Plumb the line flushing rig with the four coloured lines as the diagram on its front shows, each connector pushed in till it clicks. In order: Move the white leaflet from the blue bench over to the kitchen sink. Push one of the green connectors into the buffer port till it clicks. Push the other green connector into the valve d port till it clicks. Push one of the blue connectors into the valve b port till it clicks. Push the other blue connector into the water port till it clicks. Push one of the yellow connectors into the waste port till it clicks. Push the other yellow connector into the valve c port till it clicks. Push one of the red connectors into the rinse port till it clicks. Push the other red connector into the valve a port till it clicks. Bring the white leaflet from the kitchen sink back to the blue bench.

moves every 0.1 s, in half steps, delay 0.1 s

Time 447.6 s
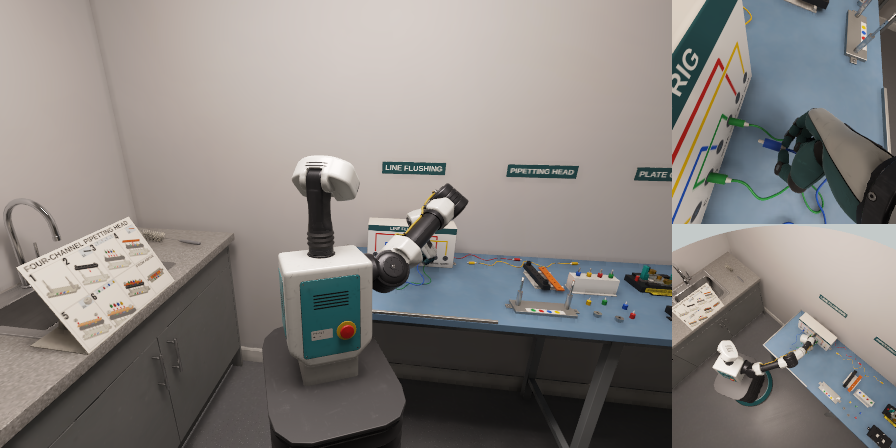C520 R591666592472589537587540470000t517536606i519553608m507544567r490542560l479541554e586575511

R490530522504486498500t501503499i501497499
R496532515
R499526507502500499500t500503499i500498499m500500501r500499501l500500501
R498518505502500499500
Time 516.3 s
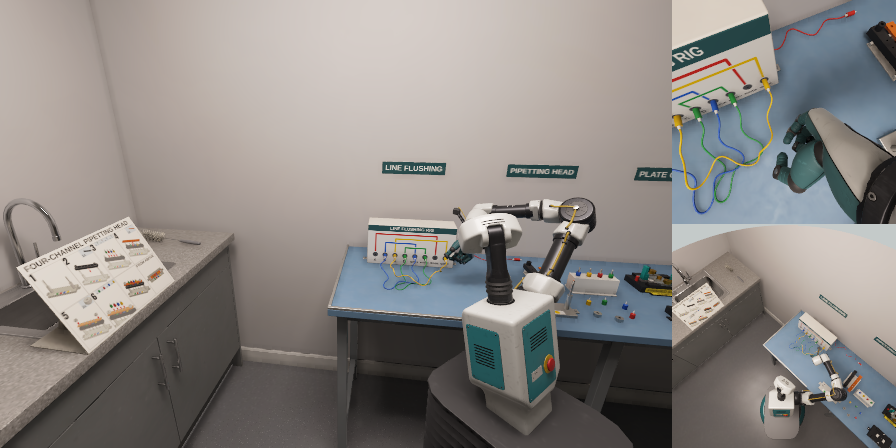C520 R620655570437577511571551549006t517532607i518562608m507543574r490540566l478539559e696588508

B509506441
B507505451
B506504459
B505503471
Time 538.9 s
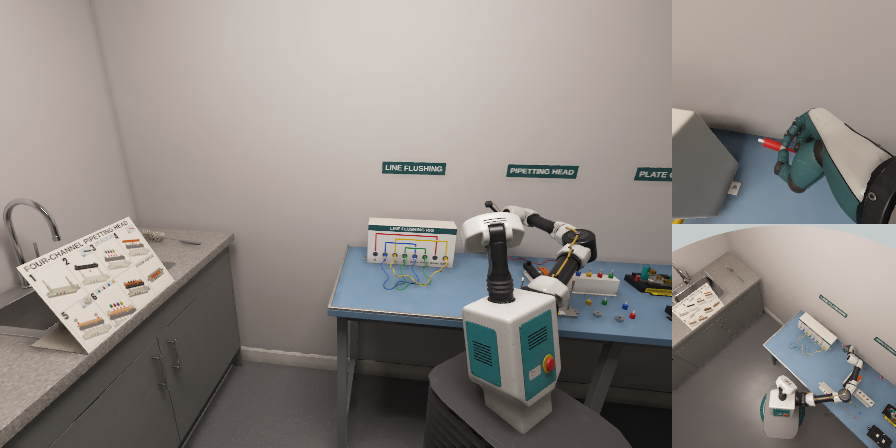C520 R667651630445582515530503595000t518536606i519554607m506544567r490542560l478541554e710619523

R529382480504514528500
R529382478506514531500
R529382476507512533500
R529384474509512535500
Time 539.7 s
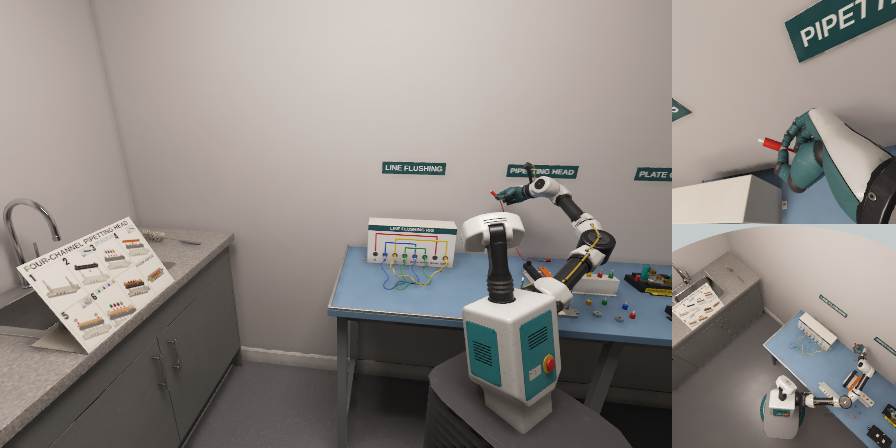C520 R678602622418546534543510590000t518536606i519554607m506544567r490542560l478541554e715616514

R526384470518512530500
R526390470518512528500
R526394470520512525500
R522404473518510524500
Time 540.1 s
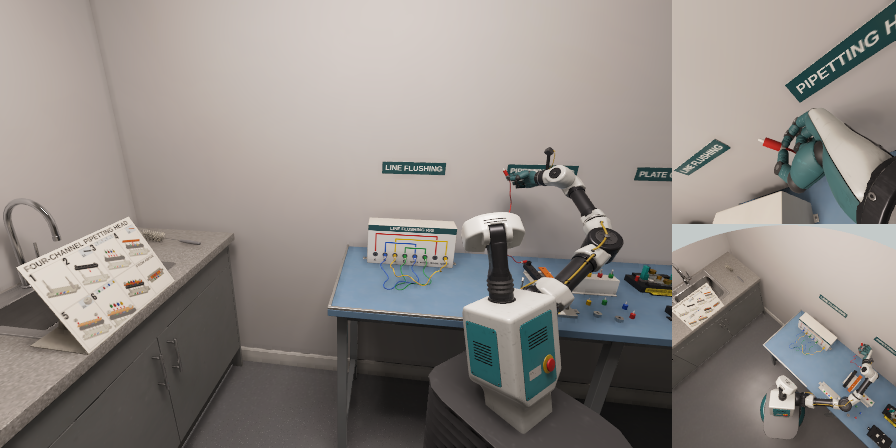C520 R684578617414524546549509587000t518536606i519554607m506544567r490542560l478541554e716613509

R521412477515510522500
R518422481515510522500
R512428484515510522500
R506432485513510520500
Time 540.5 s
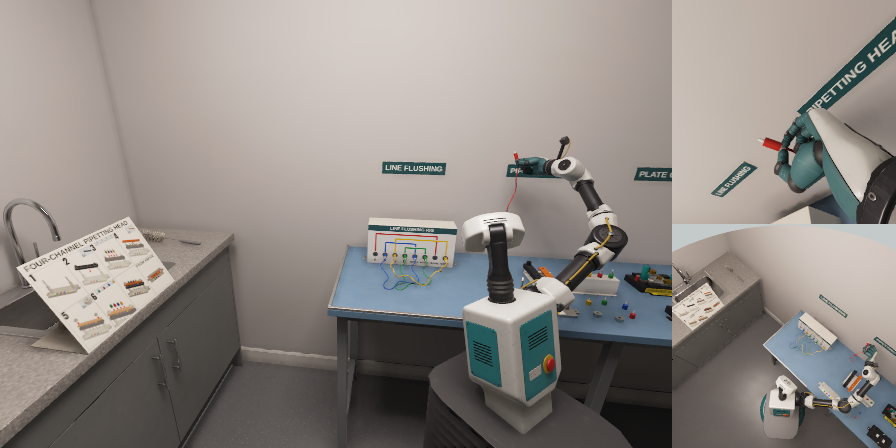C520 R689558613416502555555508583000t518536606i519554607m506544567r490542560l478541554e716608505

R500434486513508520500
R491432481515506520500
R485434478515504518500
R477434469514500516500
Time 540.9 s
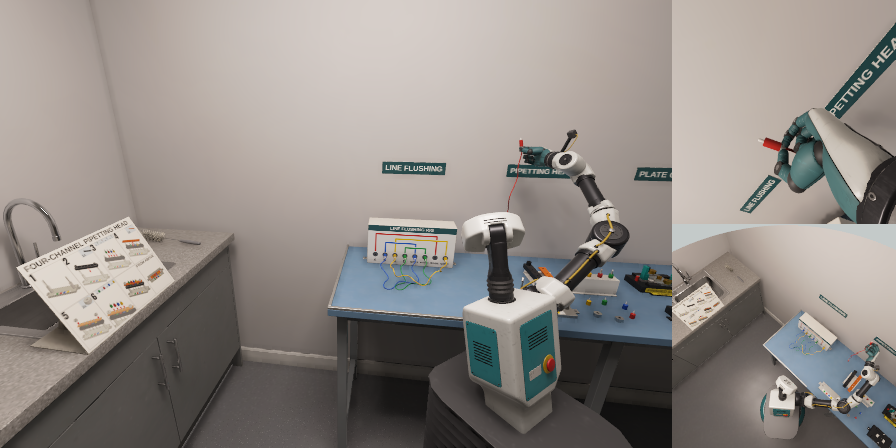C520 R688546611419487558557508582000t518536606i519554607m506544567r490542560l478541554e715605504

R470436458512496516500
R462442447510490515500
R453448436508484513500
R443462427505480509500
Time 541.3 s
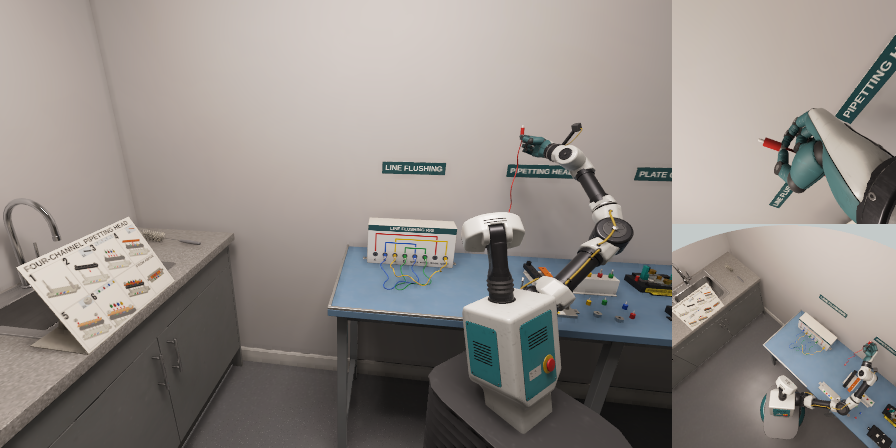C520 R680532601419473551551508586000t518536606i519554607m506544567r490542560l478541554e714600499

R436472420503476508500
R427482411503472506500
R422488406500470502500
R422494404500470498500t500503499i500497499
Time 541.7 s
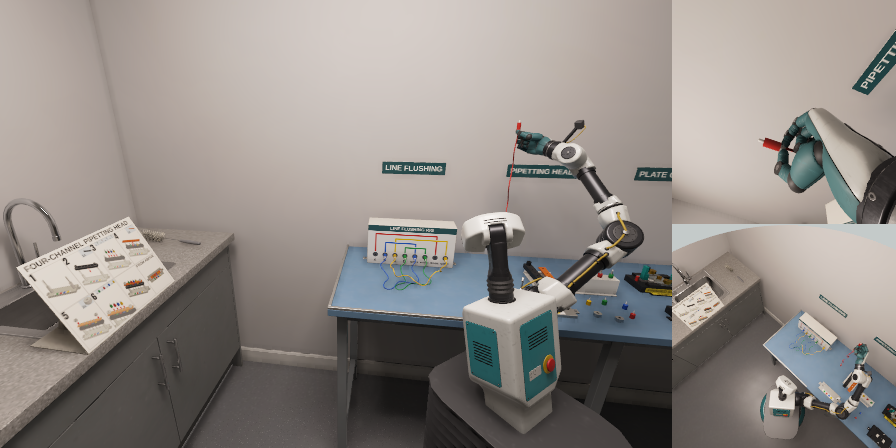C520 R668529586413468538537508593000t518536606i519554607m506544567r490542560l478541554e716601494

R421496400500472498500t500504499m500500499r500500499l501500499
R421496400502476498500i500496498m500501498r500500498
R423496400502478498500t501505498i501495498m500500497l500501498
R425498402499480496500m500500497r500501498
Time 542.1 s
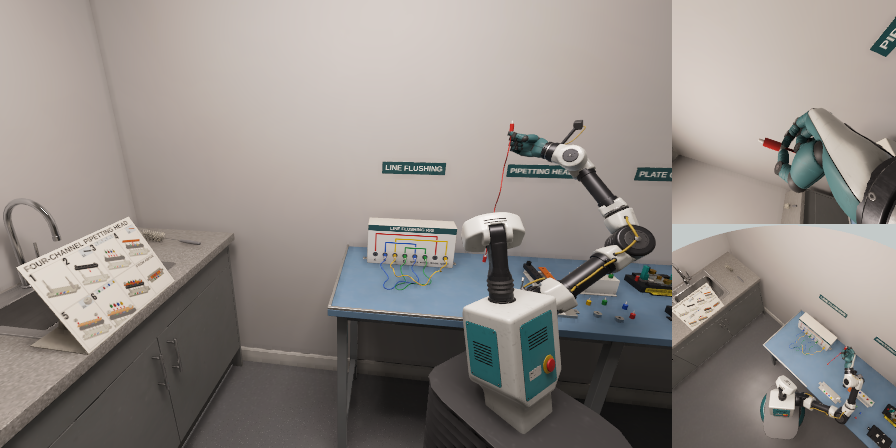C520 R649528562407470520518508598000t517537606i519553608m506544565r490542558l479541553e718601485

R430498409500484498500m500500498l500501498
R438498420500488498500r499501498
R447500429502490500500m500501499
R459500439t500505497
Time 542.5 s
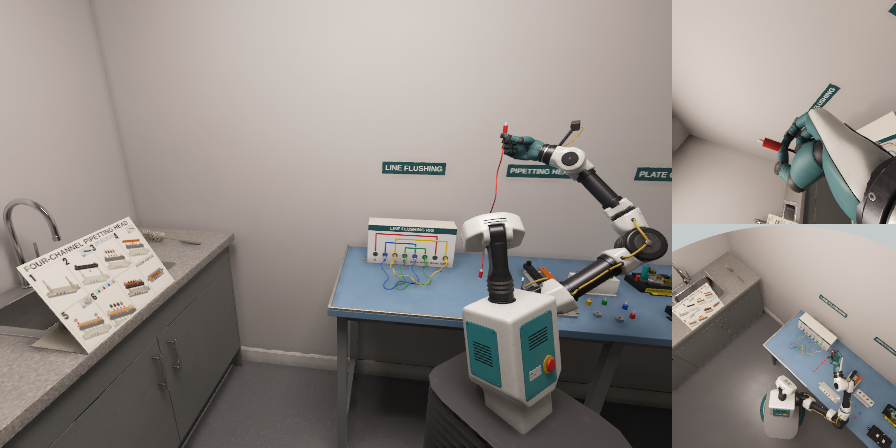C520 R638529547405471512510509599000t518537606i519553608m506544563r490543556l478542551e718599478

R467502450500496500500t500505498
R476506461500498498500t500503499i500497499m500500501r500500501l500500501
R484514472499500494500i500498499m500499502r500499502l500499502
R489530481498500488500m500499503r500499503l501499503
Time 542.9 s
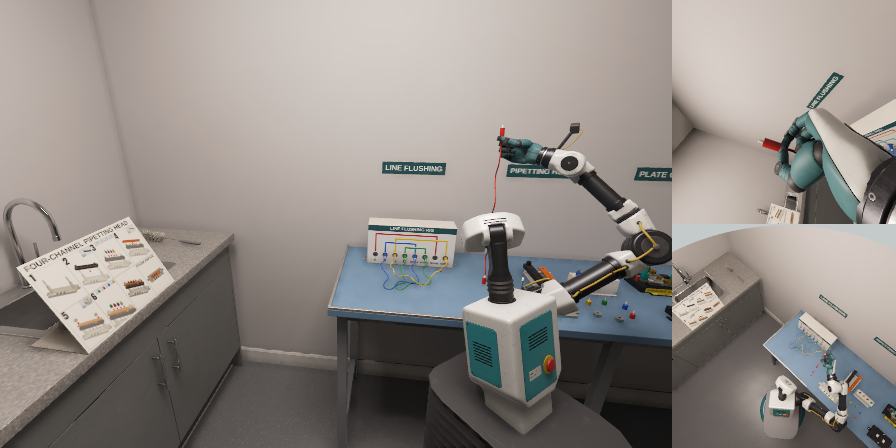C520 R631531537405472510508508599000t517536607i519553608m506545564r490542557l478542552e717598470

R490548489497502482500m500499503
R487570496496504472500m500500503r500500502
R484584500493504467500
R480596505493506463500i501496498
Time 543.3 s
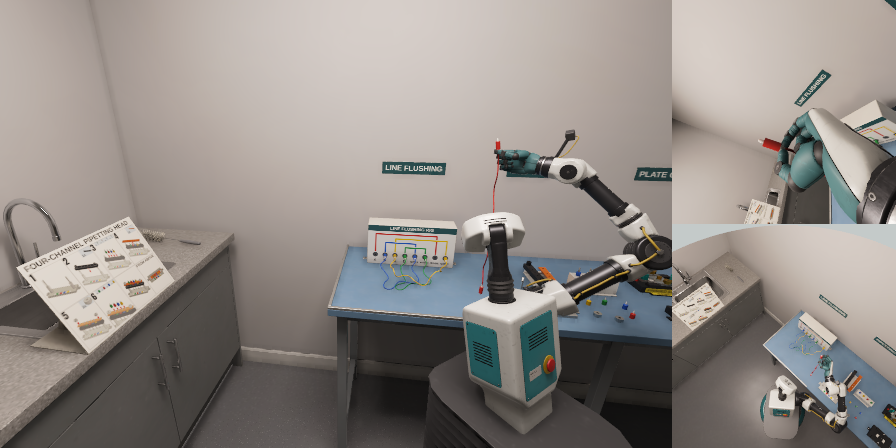C520 R629543536402486512511509599000t517537606i519554608m506544567r490542560l479541554e719601470

R477602511490508461500t501504498m500500499r500500499
R472608518490510461500t501505498i501495498l500500499
R469608523489508463500i501495497m500500497r500500498l500500498
R467608527489506465500t501506497r500501498
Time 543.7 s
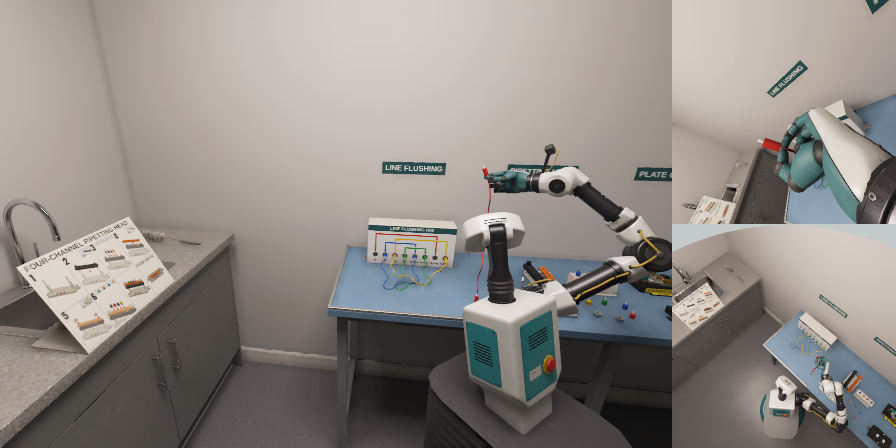C520 R624569540403516518520512597000t518537607i519553608m506544566r490542559l478541553e721604473

R466606529489506465500m500501498r500501498l500501498
R464606527490504469500m500501498r500501498
R462608528490502471500i500495497
R464606527488498473500
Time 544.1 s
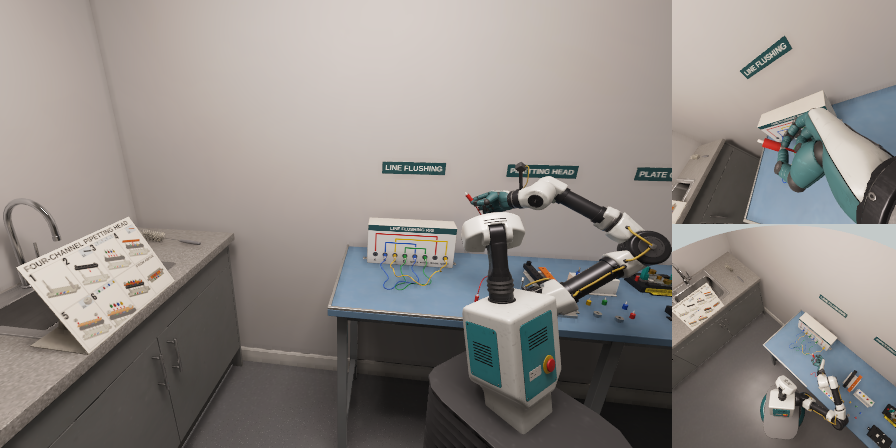C520 R617593547410539519526514596000t518537606i519553608m506545563r490543556l478542551e718600477

R465606527488498473500
R469596523489498477500
R474582518491498481500
R483558510492498487500
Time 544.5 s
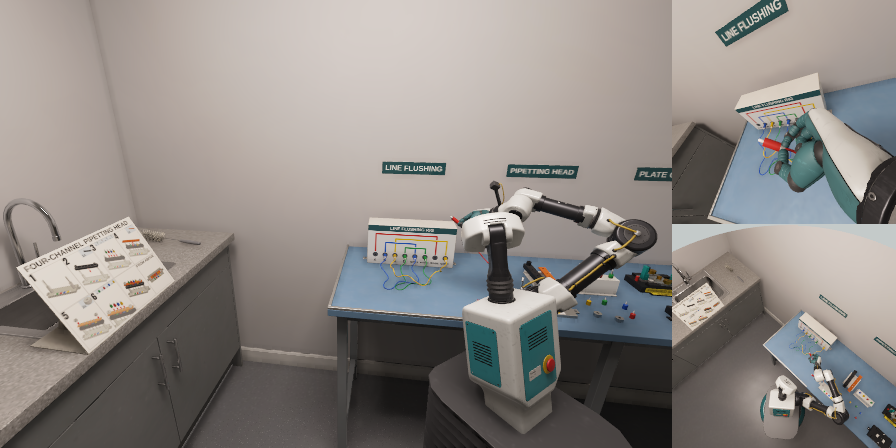C520 R611613552416553514526517595000t518537606i519553608m506545563r490543556l478542551e714595483

R491536505t500504498i501496498
R496516501498500498500t500503499i500498499m500499502r500499501l501499501
Rm500499503r500499502l501499502
R498496498m500499504r500499503l501499503
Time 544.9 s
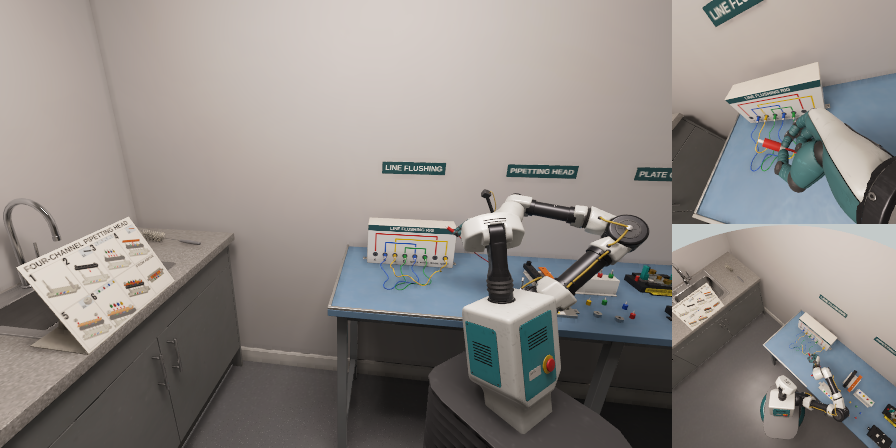C520 R610621553419557511526519594000t517537607i519554608m506544564r490542557l478541552e712594487

hold
hold
hold
hold
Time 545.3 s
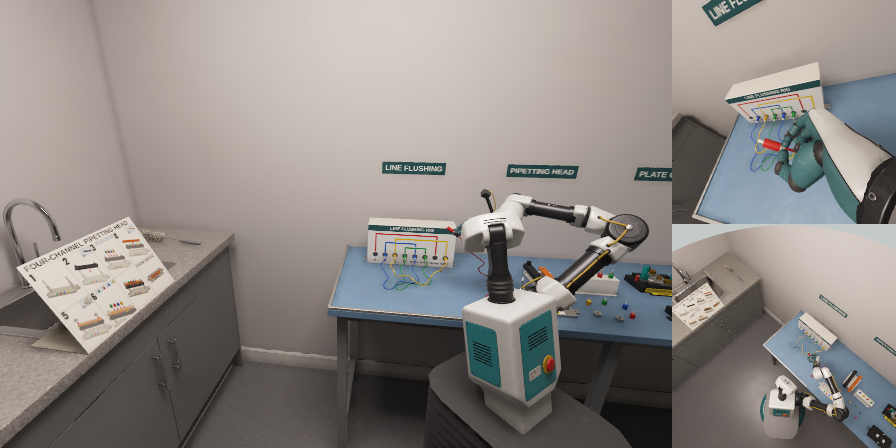C520 R610621553419557511527519594000t517537607i519554608m506544567r490542559l479540554e712593487

B500500502
B500500513
B500499530
B499499547
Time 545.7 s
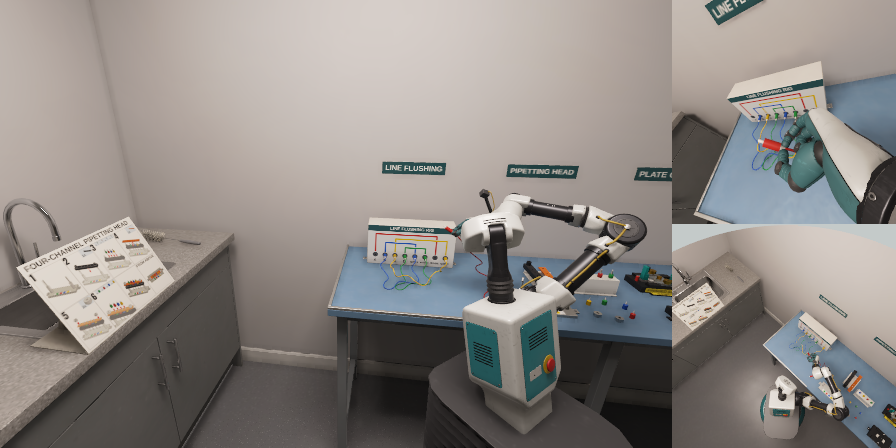C520 R607620553418557509524519595000t517537607i519554608m506544567r490542560l479540554e711593488

B499498559
B499498565
B500498564
B500499556
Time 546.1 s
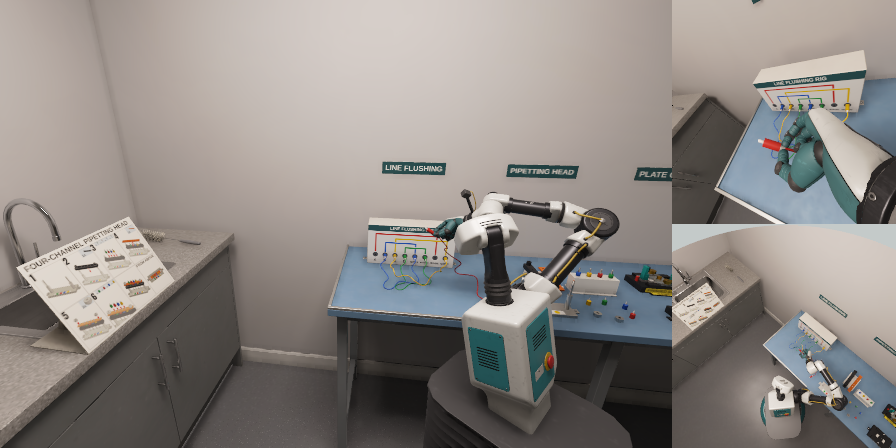C520 R585621548418557493505519598000t517537607i519554608m506544567r490542560l479540554e699593505

B500499542
B500500524
hold
hold
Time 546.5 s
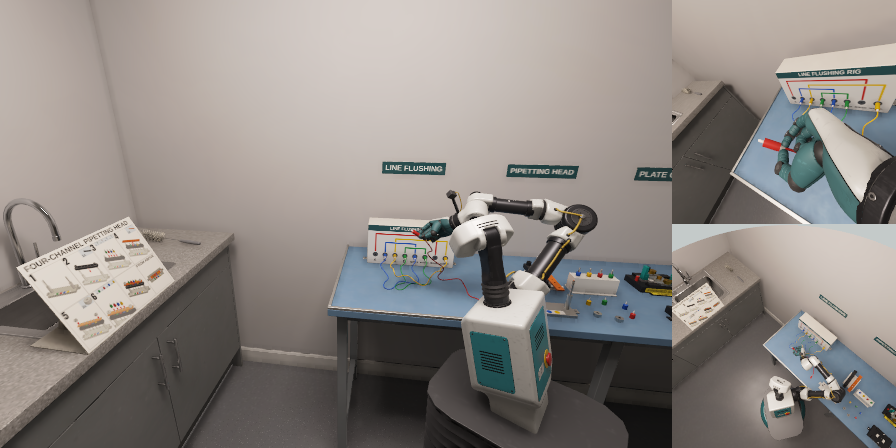C520 R575621545419557487497519598000t517537607i519554608m506544567r490542560l479540554e693593512

hold
hold
hold
hold
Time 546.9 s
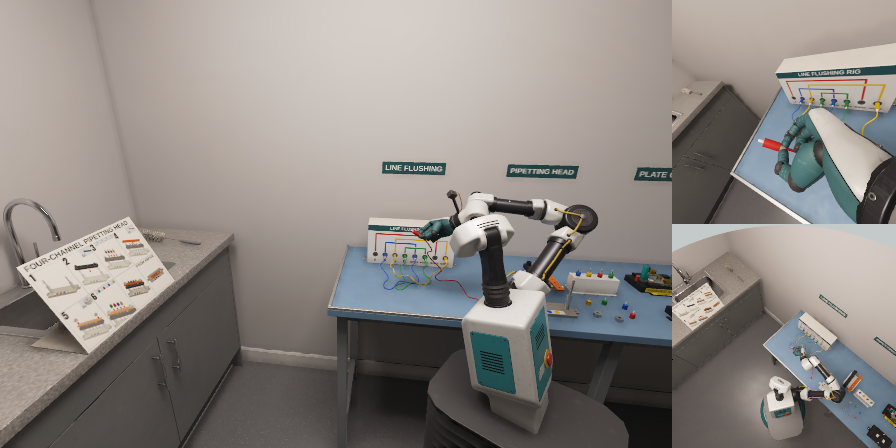C520 R576621545419557487497519598000t517537607i519554608m506544567r490542560l479540554e693593512

hold
hold
hold
hold
